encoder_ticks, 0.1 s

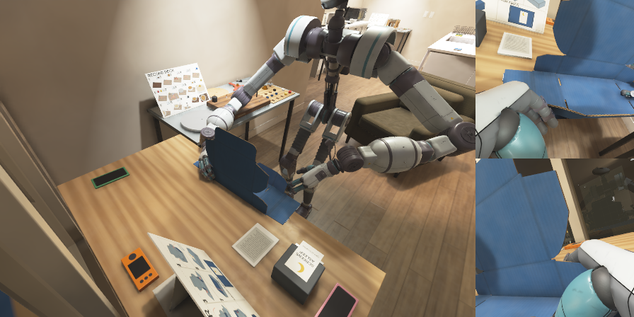R joints 44 34 -34 81 117 -30 -29, 761 -107 14, 6 85 -52, 92 15 35, 66, tips 44 20 152, 30 108 154, 6 105 154. L joints 32 63 -37 119 62 -38 63, 551 190 48, -14 -72 -68, -96 -6 26, 70, tips 22 -13 153, 30 -103 155, 6 -103 155. Torso joints 487. Base. Camera 1297 519 751, -58 -54 -62, -70 71 4
2548,2435,1661,2964,3382,1702,1715,66,44,20,152,30,108,154,6,105,154,2415,2770,1628,3405,2756,1615,2765,70,22,-13,153,30,-103,155,6,-103,155,487,0,0,2048

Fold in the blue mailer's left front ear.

2536,2415,1672,2952,3379,1708,1672,76,21,9,153,30,104,155,6,105,154,2455,2732,1620,3373,2759,1584,2751,70,22,-13,153,30,-103,155,6,-104,154,486,0,0,2048
